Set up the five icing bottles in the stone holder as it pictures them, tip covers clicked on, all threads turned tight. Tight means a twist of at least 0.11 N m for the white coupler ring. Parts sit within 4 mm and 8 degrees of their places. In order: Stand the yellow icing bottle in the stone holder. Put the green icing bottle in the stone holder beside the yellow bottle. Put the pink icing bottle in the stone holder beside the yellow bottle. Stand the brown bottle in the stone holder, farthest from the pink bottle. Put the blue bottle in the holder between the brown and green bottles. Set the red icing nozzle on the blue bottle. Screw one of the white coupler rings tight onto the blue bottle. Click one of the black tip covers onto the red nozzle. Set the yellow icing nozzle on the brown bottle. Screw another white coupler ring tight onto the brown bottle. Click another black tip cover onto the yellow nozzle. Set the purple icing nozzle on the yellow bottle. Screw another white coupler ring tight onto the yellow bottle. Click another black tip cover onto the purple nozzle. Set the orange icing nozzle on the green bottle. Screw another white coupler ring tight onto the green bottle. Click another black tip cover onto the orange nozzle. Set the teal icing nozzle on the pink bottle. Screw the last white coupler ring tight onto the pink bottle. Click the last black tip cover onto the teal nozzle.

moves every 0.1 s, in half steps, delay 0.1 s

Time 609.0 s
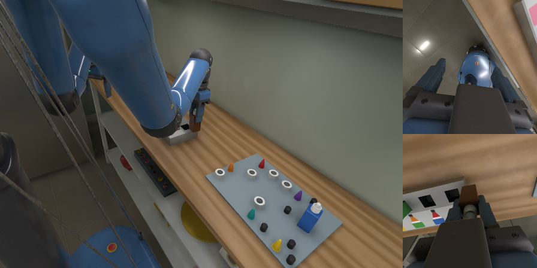C535 R505613435500600499559499419035e485568358 L396613467500600504599501483094e406580389

R463498533502494501500
R479496519
R492498507
hold
hold
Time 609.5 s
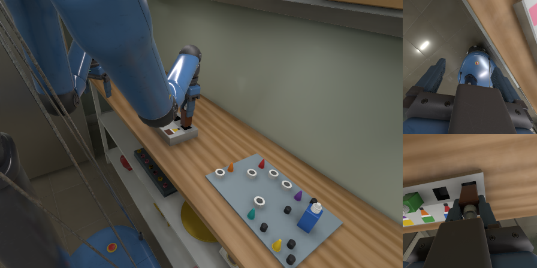C535 R497613441500600500562500421035e482565364 L396613466500600504599501483094e406580389

hold
R500500500
R500502500
R500508500501498498500
R500514500
R499518497501500498500
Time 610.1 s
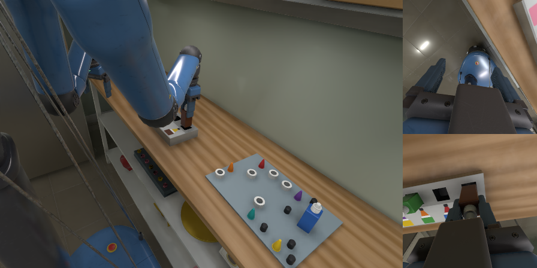C535 R497614442500600500562500422035e482565364 L396613467500600504599501483094e406580389

R501522498
R500528500
R500530500
R500526500
R500518500
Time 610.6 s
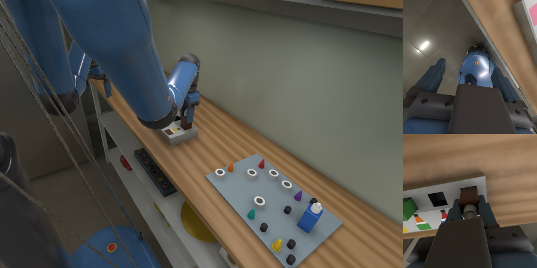C535 R497621441501600500562500422035e482566363 L396613466500600504599501483094e406580389

R499508497
R498502499
R500500500
hold
hold
R500500500500500500517
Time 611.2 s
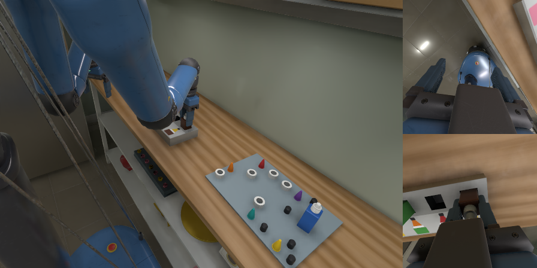C535 R497624441501600500562500422035e482566362 L396613466500600504599501483094e406580389

hold
hold
hold
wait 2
R500484500
R500456500499500502500
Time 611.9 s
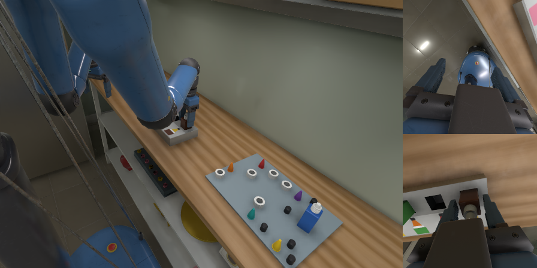C535 R497624441501600501562500422052e482566363 L396613466500600504599501483094e406580389

R505436494
R513430484
R529444465
R553466442497496501500
R568486425500496500500
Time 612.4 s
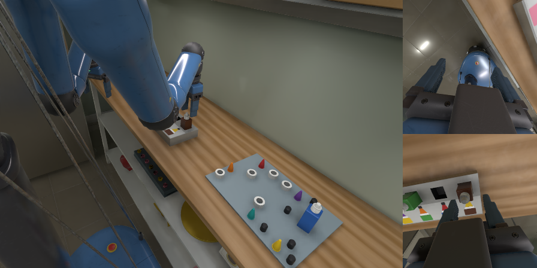C535 R501609438500600500562500422052e483567361 L396613467500600504599501483094e406580389

R573498420503496499500
R574502421
R574502421504496497500
R572502422505496496500
R572500422503496495500
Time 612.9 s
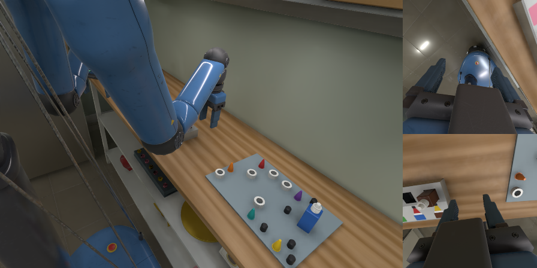C535 R521607416501600503565502424052e488573346 L397613466500600504599501483094e406580389

R573500423
R573502420499498497500
R573502420500496496500
R574502421500496496500
R573500423499496497500
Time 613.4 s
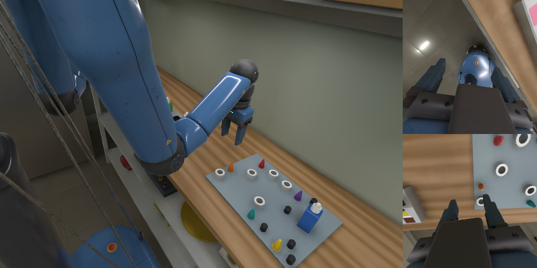C535 R541607395504600505568501427052e490577334 L396613466500600504599501483094e406580389

R572500422496496498500
R573500420
R573500420496498500500
R573502420496496500500
R573502420496496500500
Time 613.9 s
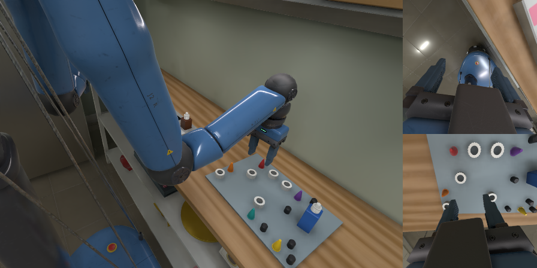C535 R561608373504600503570500429052e496576329 L396613466500600504599501483094e406580389

R570500421496496503500
R570500421495496504500
R572500422495496504500
R572500422
R564502429499498502500
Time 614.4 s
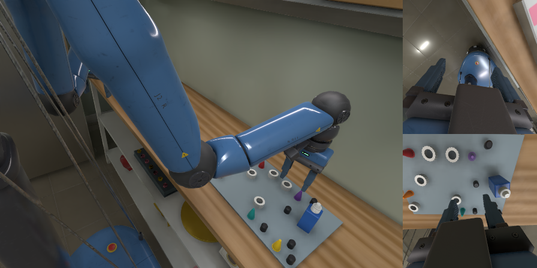C535 R581608351501600500573500432052e508573326 L396613466500600504599501483094e406580389

R549506444
R531504466498498499500
R514502487
hold
hold
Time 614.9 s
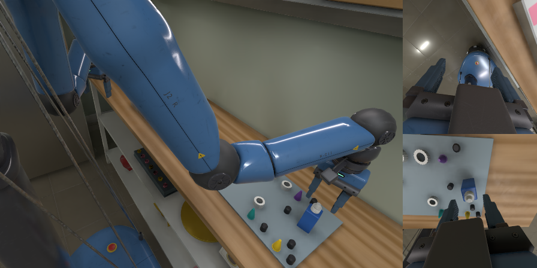C535 R592609338500600500574500433052e516569323 L397613466500600504599501483094e406580389

hold
hold
R497516501500502500500
R495536502500504500500
R497550501
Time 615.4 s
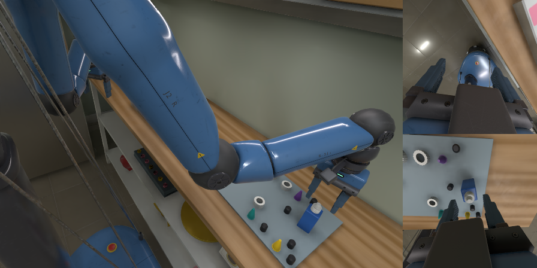C535 R592611338500600499574500433052e516569323 L396613466500600504599501483094e406580389

R500556500
R500546500
R500530500
R500514500
R498504499
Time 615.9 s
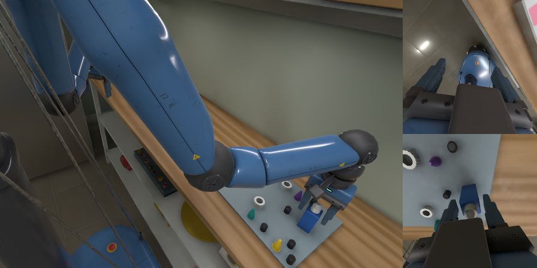C535 R592623338500600499573500432052e514570323 L396613466500600504599501483094e406580389

hold
hold
R500498500501500498480
hold
R500500500
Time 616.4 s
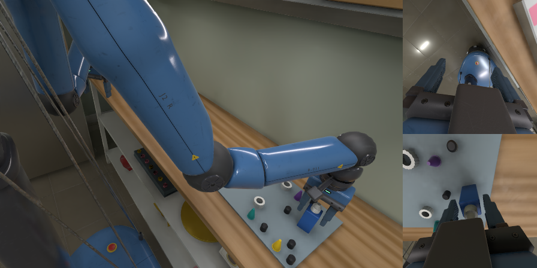C535 R592624338500600500573500432052e513571322 L396613466500600504599501483094e406580389

hold
hold
hold
R499496502500500500495
R498472504
R494448508500498500500
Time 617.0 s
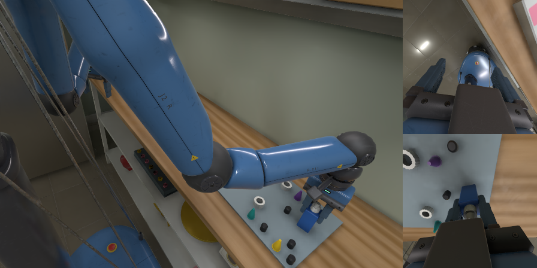C535 R591623339500600500573500432035e513571322 L397613466500600504599501483094e406580389

R473444531500490500500
R448454557499482502500
R434468572499476502500
R428478578502474501500
R430482579504474497500
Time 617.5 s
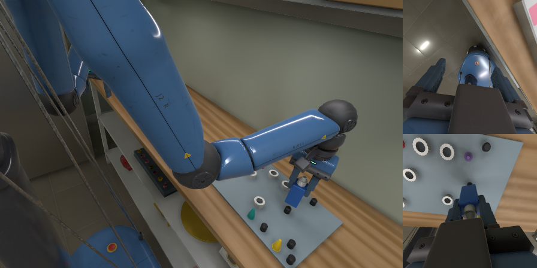C535 R580611352500600500582499443035e508573326 L396613466500600504599501483094e406580389

R432484580504474493500
R431484581504474493500
R429484581505476494500
R429484581505476494500
R431484581505474494500
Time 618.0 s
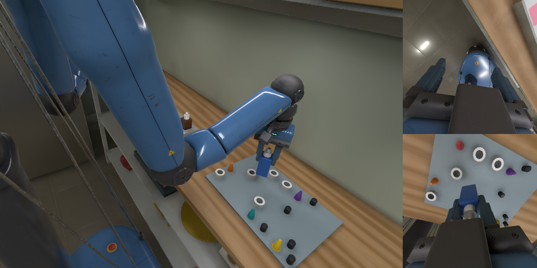C535 R560606374506600504593495465035e496576329 L397613466500600504599501483094e406580389

R431484581506474497500
R431484581506474497500
R429484581504474497500
R429484581504476497500
R429482581504476500500
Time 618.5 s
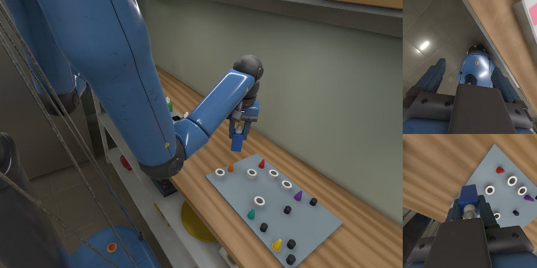C535 R541602396509599509599492488035e490577334 L397613466500600504599501483094e406580389

R429482581504474500500
R429484581503474499500
R429484581502474501500
R429482581502474501500
R429484581499476502500
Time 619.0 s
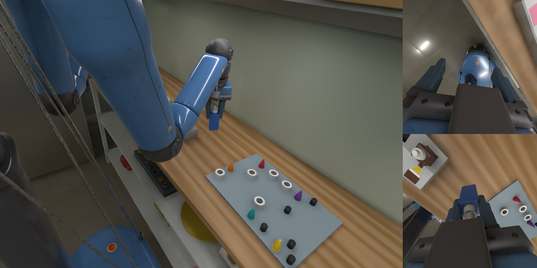C535 R521598419506599514599492513035e487574344 L396613466500600504599501483094e406580389

R427488580496476503500
R428488578495474502500
R428492578492474503500
R427496577489474503500
R428498573488476501500
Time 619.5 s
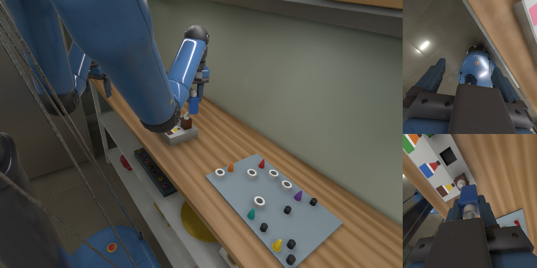C535 R501595440502600508593495536035e484567361 L396613466500600504599501483094e406580389

R435504570488476501500
R450528553492478503500
R466554534495480502500
R480568521497482501500
R487564516502484501500
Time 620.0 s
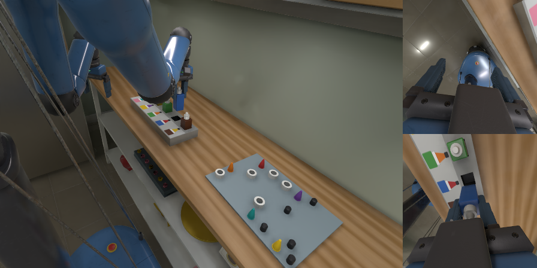C535 R486604455500600499583500556035e479556376 L396613467500600504599501483094e406580389

R494546508503488499500
R498526504
R499510502500498500500
R500502500
hold
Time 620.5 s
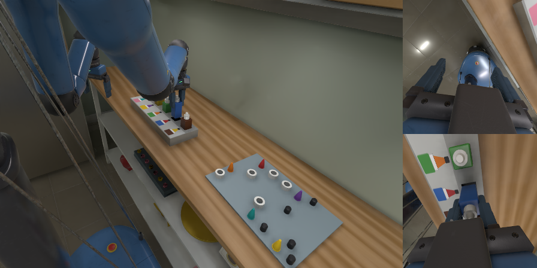C535 R485613457500600500579500562035e478555378 L396613466500600504599501483094e406580389

hold
R501504498502500501500
R501510498
R501516498502500501500
R501520498
R500526500
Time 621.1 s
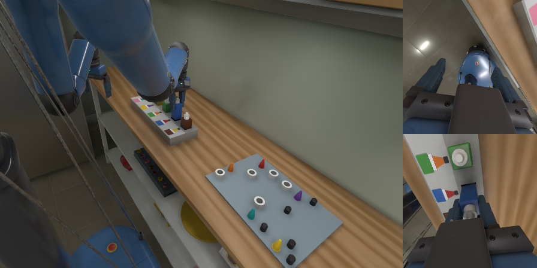C535 R485615457500600501579500562035e478555377 L396613466500600504599501483094e406580389

R500530500
R500526500
R500520500
R498512499
R498506499
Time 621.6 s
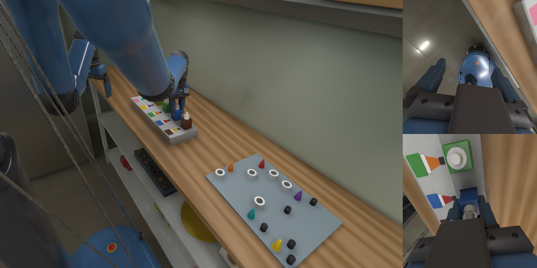C535 R485623457500600501579500562035e478555377 L396613467500600504599501483094e406580389

hold
hold
hold
R500500500500500500511
hold
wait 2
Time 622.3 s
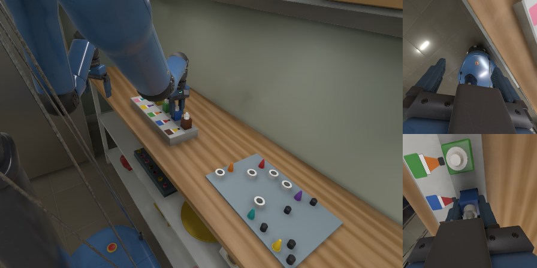C535 R485624457500600501579500562036e478555377 L396613466500600504599501483094e406580389

hold
hold
R501484498
R501454498498500499500
R510436494
R524436483498498499500
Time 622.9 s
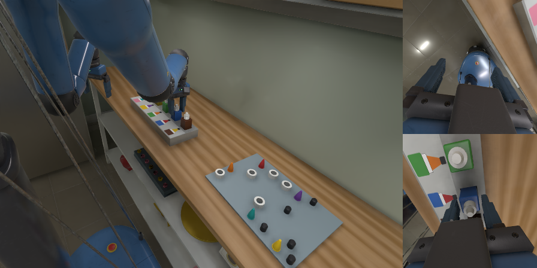C535 R485619457500600501579500562046e478555377 L396613467500600504599501483094e406580389

R547454466498496499500
R570476451500494500500
R587494441499492502500
R590504439499492502500
R588510438500492500500
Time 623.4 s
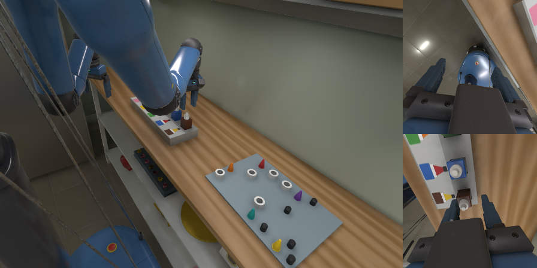C535 R500609447500600500576500565046e484561369 L396613467500600504599501483094e406580389

R588514439499492497500
R588516439498492499500
R587520441498492499500
R587524441500492500500
R588524439500492500500
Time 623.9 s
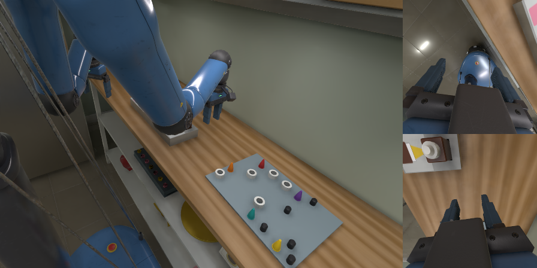C535 R525613430500600500570500571046e493567358 L396613466500600504599501483094e406580389

R588524439501492498500
R587524441499492497500
R586522443498492499500
R587522441500494500500
R587524441500494500500
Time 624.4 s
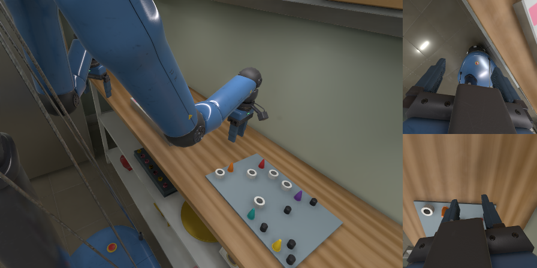C535 R549620414500600500564500576046e501568351 L396613466500600504599501483094e406580389

R587524441501492498500
R577520447499492497500
R560516459498494499500
R539508473
R515504488
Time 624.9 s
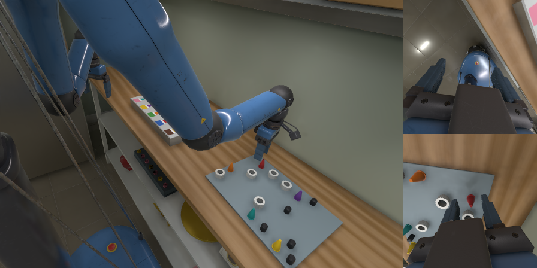C535 R571626399500600500559500581046e510566347 L397613466500600504599501483094e406580389

R503500499501500498500
hold
hold
R497514501500500500493
R497528501
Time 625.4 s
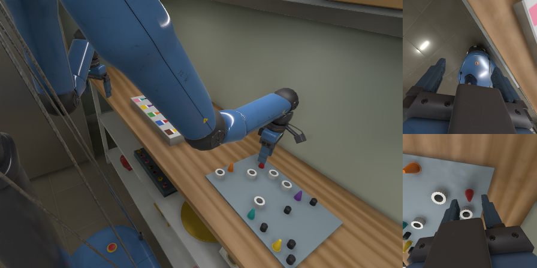C535 R573626398500600500559500581046e511566346 L396613466500600504599501483094e406580389

R498536499
R500536500
R500528500
R500518500
R500508500
